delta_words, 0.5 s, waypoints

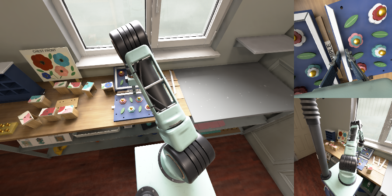R -102 684 558, 0 100 0, 14 0 -99, 17. Base. Head -8 54. Camera 740, 0 81 59, 100 0 0

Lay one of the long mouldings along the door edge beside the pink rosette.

R left 2 down 12 near 1 close 7 B500500500
